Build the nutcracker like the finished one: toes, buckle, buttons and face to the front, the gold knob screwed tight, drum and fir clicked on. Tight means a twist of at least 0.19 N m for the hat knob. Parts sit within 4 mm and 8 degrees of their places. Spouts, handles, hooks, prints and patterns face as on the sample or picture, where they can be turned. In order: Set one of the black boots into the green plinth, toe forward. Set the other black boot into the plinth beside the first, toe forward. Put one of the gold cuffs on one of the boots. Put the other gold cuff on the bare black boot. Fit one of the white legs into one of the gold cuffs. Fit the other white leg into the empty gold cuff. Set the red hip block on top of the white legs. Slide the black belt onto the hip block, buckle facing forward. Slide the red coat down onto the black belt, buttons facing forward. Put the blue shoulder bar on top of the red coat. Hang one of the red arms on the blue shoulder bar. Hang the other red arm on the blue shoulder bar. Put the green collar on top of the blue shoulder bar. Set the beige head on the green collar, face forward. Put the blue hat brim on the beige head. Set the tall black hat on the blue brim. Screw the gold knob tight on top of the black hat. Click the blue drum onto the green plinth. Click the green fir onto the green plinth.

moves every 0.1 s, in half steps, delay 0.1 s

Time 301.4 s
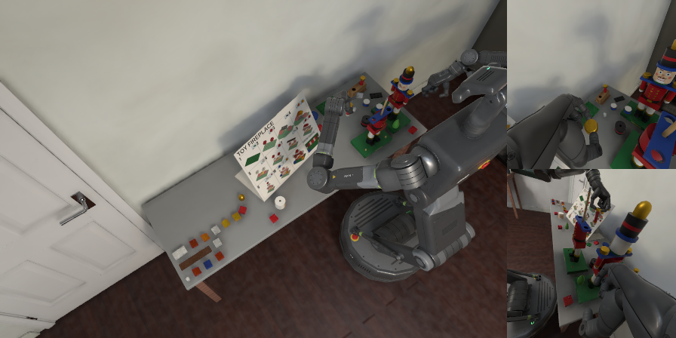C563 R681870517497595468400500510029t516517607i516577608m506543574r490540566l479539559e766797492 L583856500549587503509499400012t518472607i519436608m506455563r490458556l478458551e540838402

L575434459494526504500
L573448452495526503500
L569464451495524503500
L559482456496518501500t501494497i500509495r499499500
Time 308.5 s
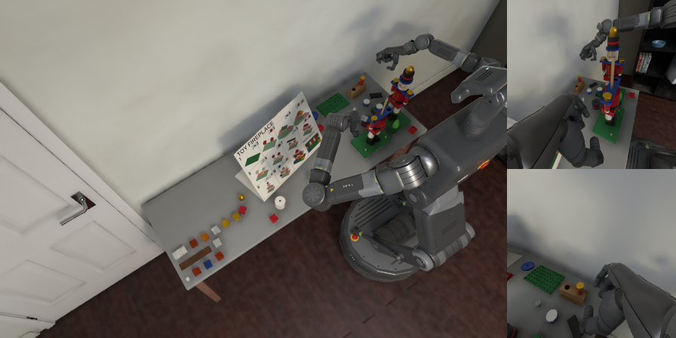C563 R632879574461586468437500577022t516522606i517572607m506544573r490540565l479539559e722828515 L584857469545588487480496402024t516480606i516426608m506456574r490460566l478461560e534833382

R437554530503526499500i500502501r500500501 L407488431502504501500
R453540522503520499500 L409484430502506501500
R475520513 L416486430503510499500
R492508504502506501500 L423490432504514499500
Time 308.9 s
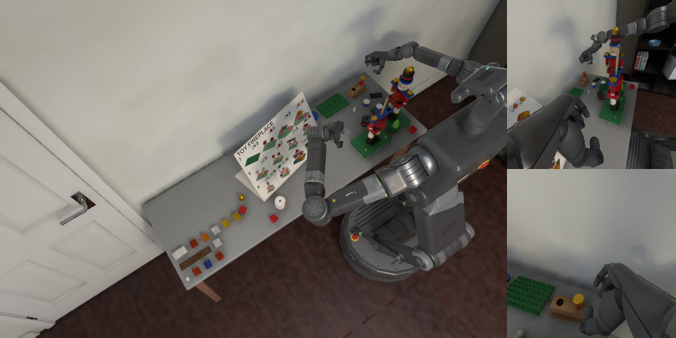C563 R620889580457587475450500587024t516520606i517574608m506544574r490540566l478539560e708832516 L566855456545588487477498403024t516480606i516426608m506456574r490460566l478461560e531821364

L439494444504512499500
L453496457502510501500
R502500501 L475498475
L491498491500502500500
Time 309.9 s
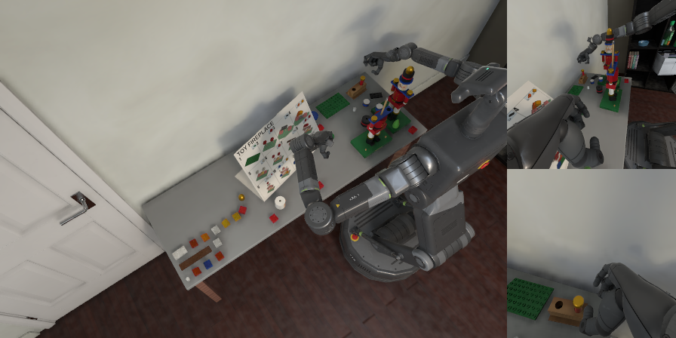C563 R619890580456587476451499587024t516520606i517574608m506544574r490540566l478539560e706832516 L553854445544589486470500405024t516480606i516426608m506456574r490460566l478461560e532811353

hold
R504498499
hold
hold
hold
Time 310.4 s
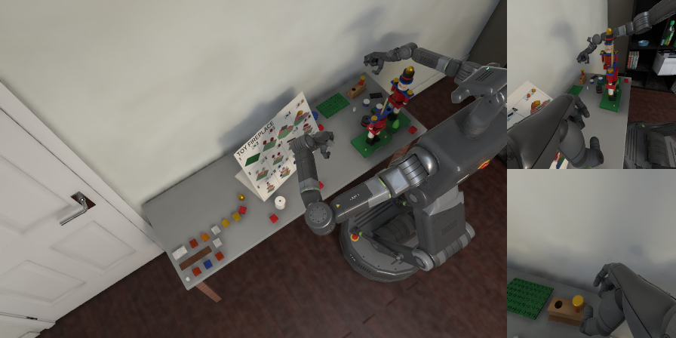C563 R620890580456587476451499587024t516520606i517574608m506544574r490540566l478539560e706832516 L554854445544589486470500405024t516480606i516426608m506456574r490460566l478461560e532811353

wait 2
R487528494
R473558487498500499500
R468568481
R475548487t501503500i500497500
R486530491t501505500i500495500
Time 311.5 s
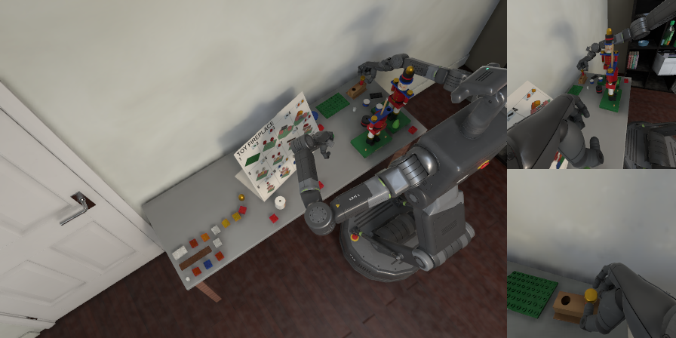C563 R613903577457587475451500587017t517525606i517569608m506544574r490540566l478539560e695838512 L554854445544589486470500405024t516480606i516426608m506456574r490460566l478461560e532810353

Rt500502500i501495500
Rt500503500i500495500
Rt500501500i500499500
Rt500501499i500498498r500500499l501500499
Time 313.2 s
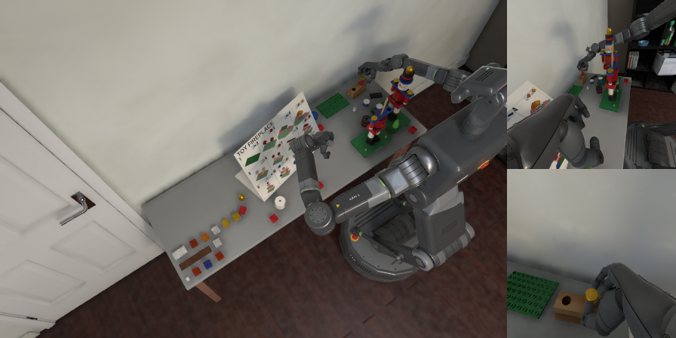C563 R613903577457587475451500587012t518528607i517565608m506544564r491541557l479540552e696838512 L554854445544589486470500405024t516480606i516426608m506456574r490460566l478461560e532811353

R503438499
R502428501e534468518
R503430497500498500500e532468519
R506424494499492502500r500502499l500501499e532468517
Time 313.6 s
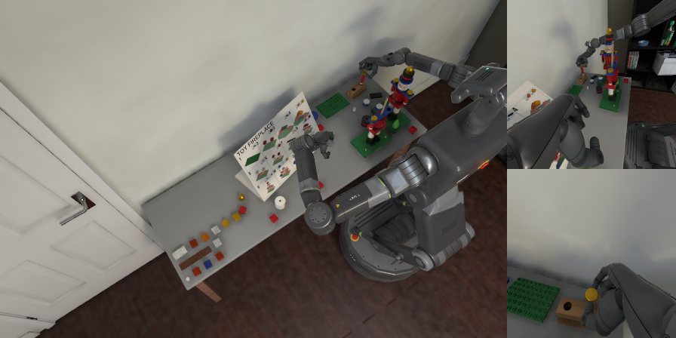C563 R613893577457587476451500587012t518528607i518565608m506545563r490542557l479541551e701834515 L554854445544589486470500405024t516480606i516426608m506456574r490460566l478461560e532810353

R515416488499484502500
R525406481499476502500
R533404471500470500500
R539406465500466500500
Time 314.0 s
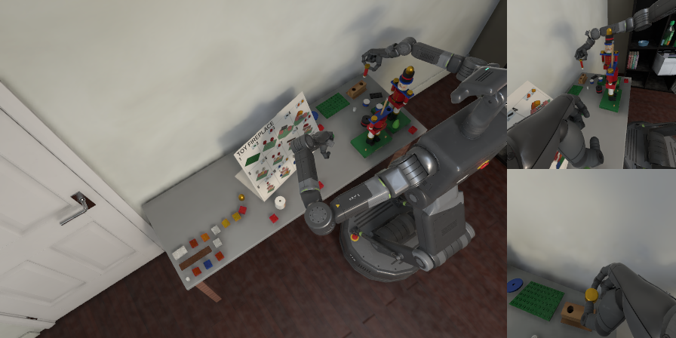C563 R615877575459587472444500583012t518528607i518565608m506545563r490543556l478542551e709828518 L554854445544589486470500405024t516480606i516426608m506456574r490460566l478461560e532811353

R540404463499466502500
R542406463497466501500
R544406462498466499500
R546408463500466500500
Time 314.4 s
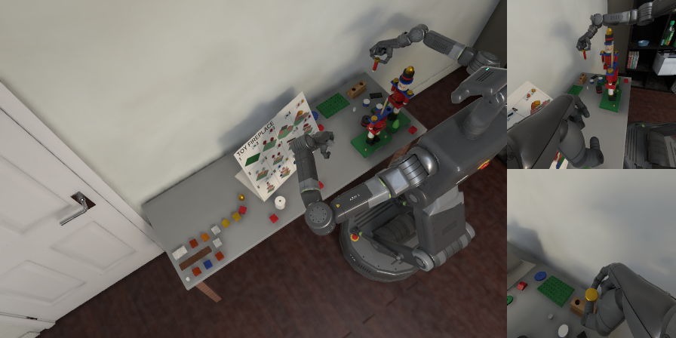C563 R623859568466587464427500568012t518528607i518565608m506545563r490543556l478542551e717822519 L554854445544589486470500405024t516480606i516426608m506456574r490460566l478461560e532811353

R546416463500468500500e531464502
R540426467500472500500
R534442473500478500500
R520466484500486500500
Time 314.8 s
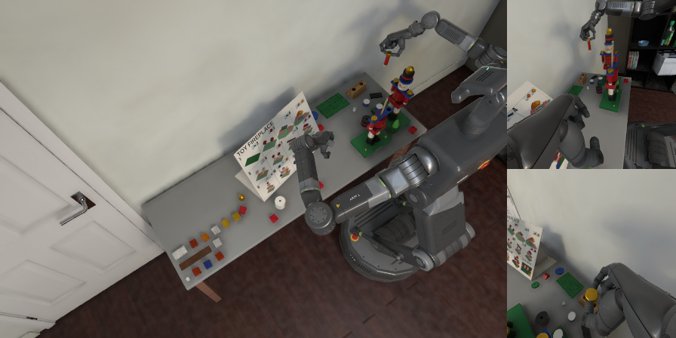C563 R631845562473587458416500554012t518528607i518565608m506545563r490543556l478542551e723815519 L554854445544589486470500405024t516480606i516426608m506456574r490460566l478461560e532811353

R509486492
hold
hold
hold
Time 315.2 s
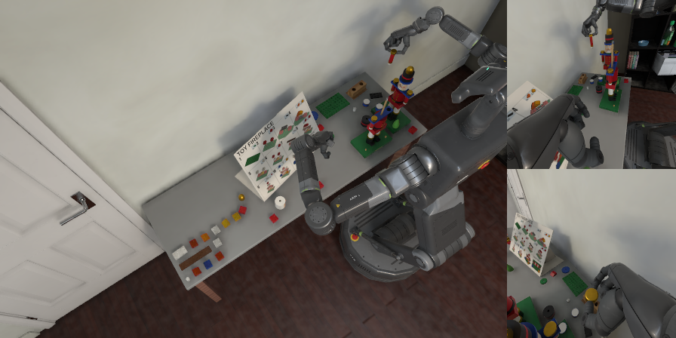C563 R634839559477587456411500546012t518528607i518565608m506545563r490543556l478542551e724813520 L554854445544589486470500405024t516480606i516426608m506456574r490460566l478461560e532811353

hold
B500501500
B497508500
B492520501
B487535501
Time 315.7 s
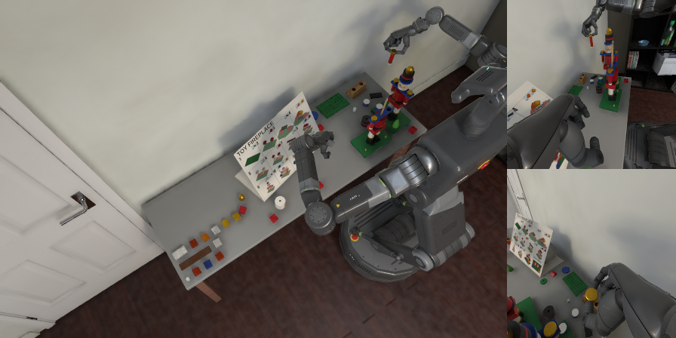C563 R634839559477587456411500547012t518528607i518565608m506545563r490543556l478542551e724813519 L554854445544589486470500405024t516480606i516426608m506456574r490460566l478461560e531811352

B482546501
B480553501
B479554502
B481551502
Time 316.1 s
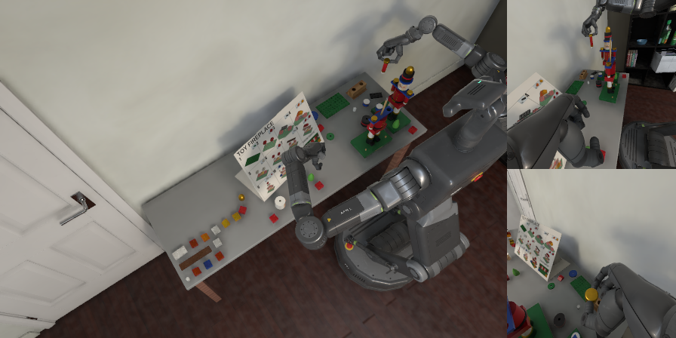C563 R622839543477587456411500546012t518528607i518565608m506545563r490543556l478542551e713813505 L542854429544589486470500405024t516480606i516426608m506456574r490460566l478461560e521810336

B485540501
B490527501
B495512500
hold
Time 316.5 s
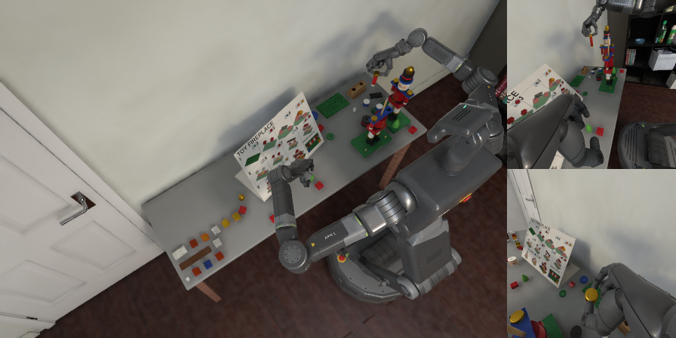C563 R610838527478587457411500546012t518528607i518565608m506545563r490543556l478542551e701813490 L530854413545588487470501405024t516480606i516426608m506456574r490460566l478461560e510811322

hold
hold
hold
hold
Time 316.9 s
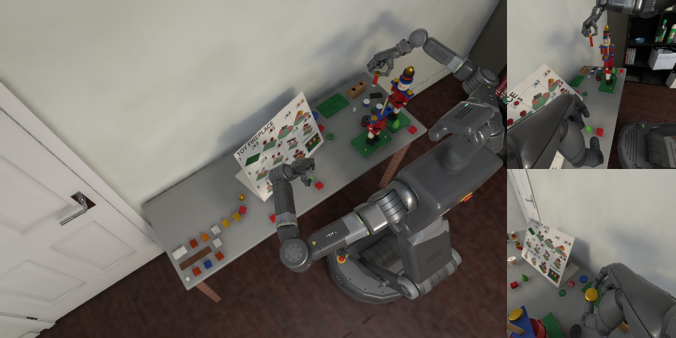C563 R612839529477587456411500546012t518528607i518565608m506545563r490543556l478542551e701813489 L532854414544589486470500405024t516480606i516426608m506456574r490460566l478461560e509811321

hold
hold
hold
hold
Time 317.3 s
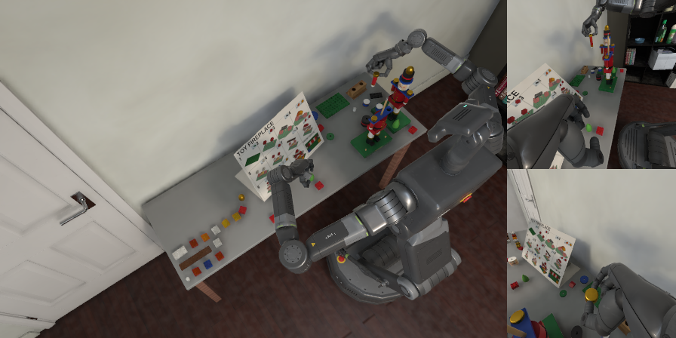C563 R610839527477587456411500546012t518528607i518565608m506545563r490543556l478542551e701813489 L531854413544589487470500405024t516480606i516426608m506456574r490460566l478461560e509811321

R515490469500504500500
R526484433497508501500
R540484406498512499500
R544494399498516499500
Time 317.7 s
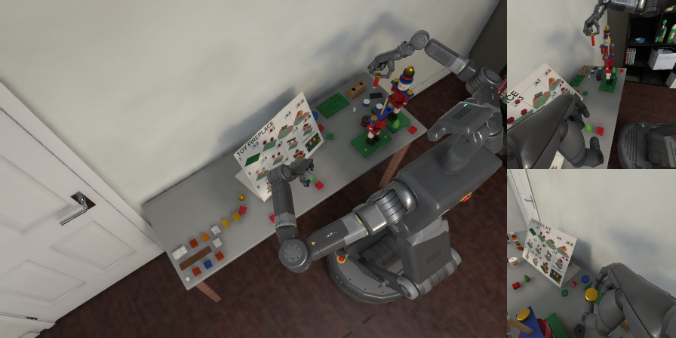C563 R612838522476587456412500548012t518528607i518565608m506545563r490543556l478542551e707813487 L531854414544589486470500405024t516480606i516426608m506456574r490460566l478461560e509811321

R547504404498522499500
R544512413498524499500
R536516430501520498500
R527516446503514497500
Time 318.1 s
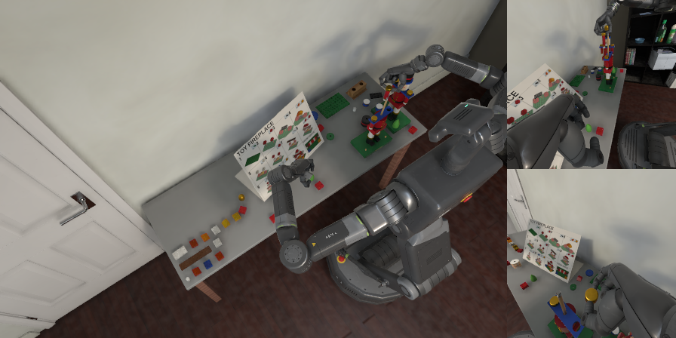C563 R621838504471587460420501560012t518528607i518565608m506545563r490543556l478542551e725809478 L531854413544589486470500405024t516480606i516426608m506456574r490460566l478461560e509811321

R513510468501508498500
hold
R500500500
hold
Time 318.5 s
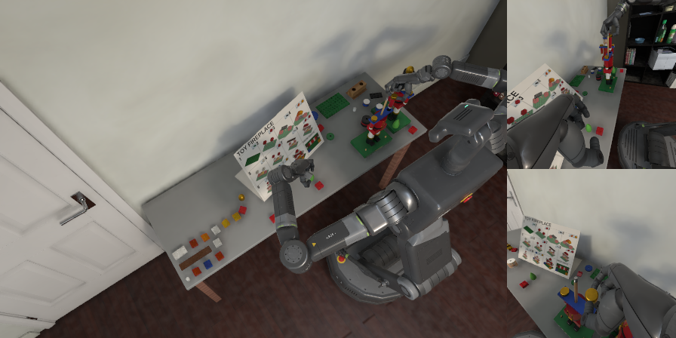C563 R624840497469587463424501565012t518528607i518565608m506545563r490543556l478542551e732805473 L531854413544589487470500405024t516480606i516426608m506456574r490460566l478461560e509811321

hold
R500498500
hold
R498498499
hold
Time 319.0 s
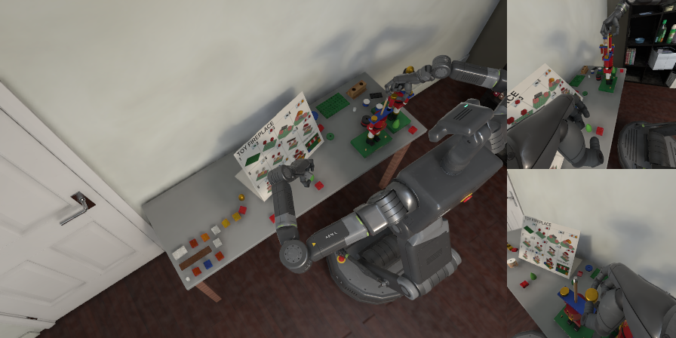C563 R624840497469587462424501565012t518528607i518565608m506545563r490543556l478542551e732805473 L531854413544589486470500405024t516480606i516426608m506456574r490460566l478461560e509811321

hold
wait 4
R501504503499500502500
R503510505
R503516505
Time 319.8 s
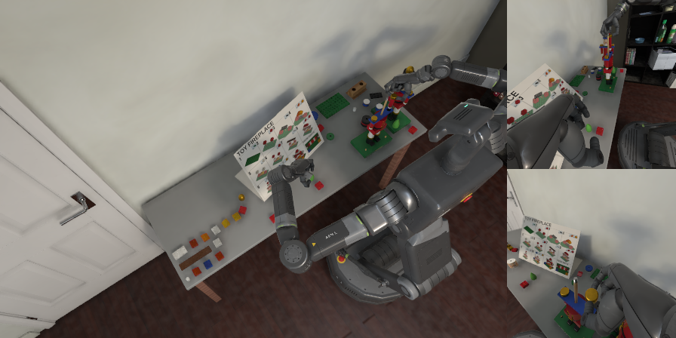C563 R624841497469587462424501565012t518528607i518565608m506545563r490543556l478542551e731805473 L531854413544589486470500405024t516480606i516426608m506456574r490460566l478461560e509811321

R501518503
R500520500
R500520500
R500524500
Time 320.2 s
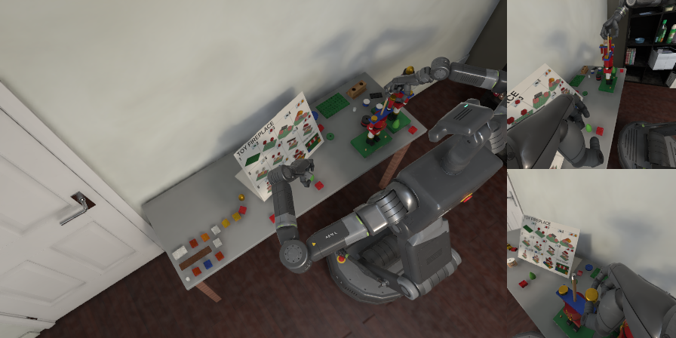C563 R624844498468587462424501565012t518528607i518565608m506545563r490543556l478542551e732806473 L531854413544589486470500405024t516480606i516426608m506456574r490460566l478461560e509811321

R500526500
R501518498
hold
hold
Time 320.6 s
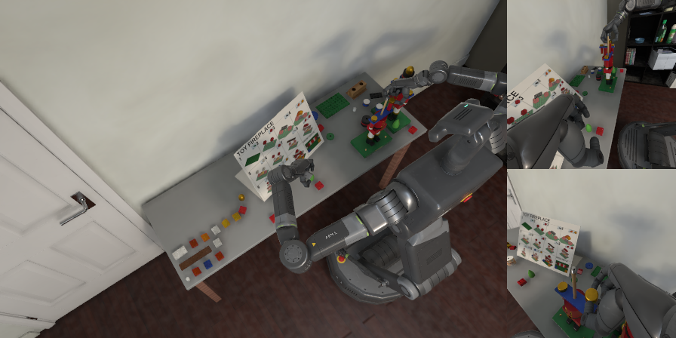C563 R624849498468587462424501565012t518528607i518565608m506545563r490543556l478542551e732807472 L531854413544589486470500405024t516480606i516426608m506456574r490460566l478461560e509811321

hold
R500522500
R500546500
R500562500
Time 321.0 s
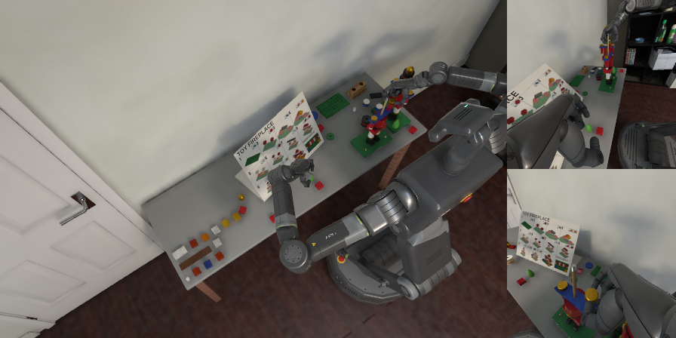C563 R624851498468587462424501565012t518528607i518565608m506545563r490543556l478542551e732807472 L531854413544589487470500405024t516480606i516426608m506456574r490460566l478461560e509811321

R501558503
R501542503t499506497e497506501
R500524500t499505498i501493497
R500506500t500502499i500498499
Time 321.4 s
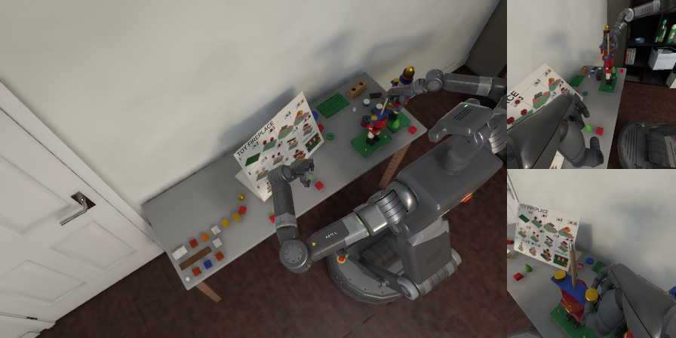C563 R624862498468587462424501565012t517528607i518565608m506545563r490543556l478542551e731810472 L531854413544589486470500405024t516480606i516426608m506456574r490460566l478461560e509811321

Rt501499500i500501500
Rt501498500
Rt500497500i500502500
Rt500497500i500503500
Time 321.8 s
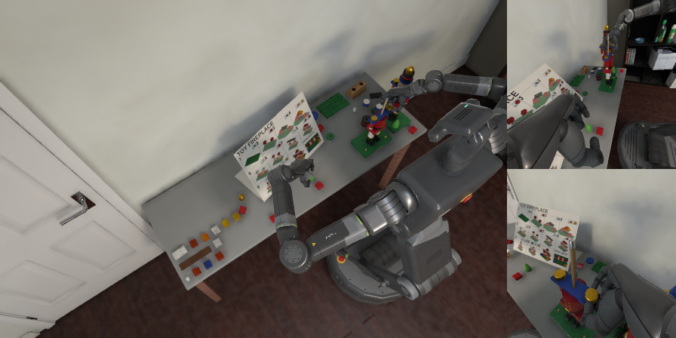C563 R624862498468587462424501565014t518526607i518566609m506545563r490543556l478542551e731810472 L531854413544589486470500405024t516480606i516426608m506456574r490460566l478461560e509811321

Rt499494500i499507500m500500502r500499501l500499501
Ri499507499m500499506r500499502l501497503
Rr500498506l500499504
Rm500500506r500499504l501498504
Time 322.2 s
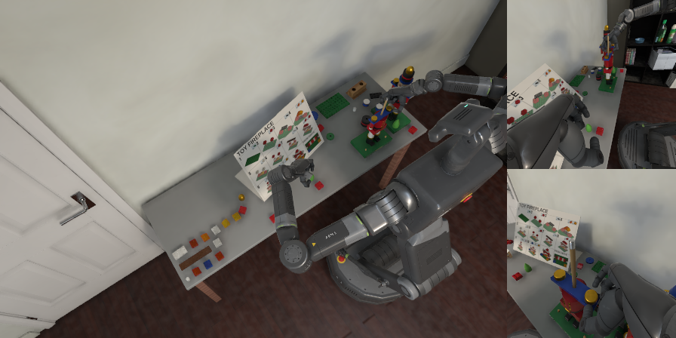C563 R624862498468587462424501565023t517521607i517572608m506544566r490542557l478540552e731810472 L531854413544589486470500405024t516480606i516426608m506456574r490460566l478461560e509811321

Rm500500506r500498506l500499505
Rm500500505r500499505
Rl500500504
Rm500500502l501500502
